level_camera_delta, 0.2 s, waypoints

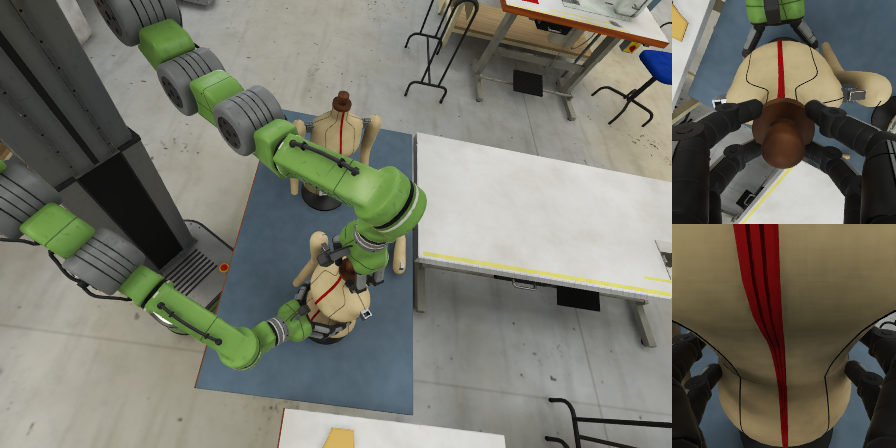R 110 843 220, 78 36 50, 54 0 -84, 115, tips 18 -67 147, 18 65 146, -18 61 147, -18 -64 147. L 126 609 231, 0 100 0, -42 0 91, 31, tips 19 23 146, 18 -24 146, -18 -23 146, -18 22 145. Base. Camera 1049, 13 87 47, 99 -15 0

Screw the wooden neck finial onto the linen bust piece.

R502502503500500500485t500504501i500494501m500491502r500512502 L501501500500550500485t499489496i500517495m500516495r500485495 B500500500
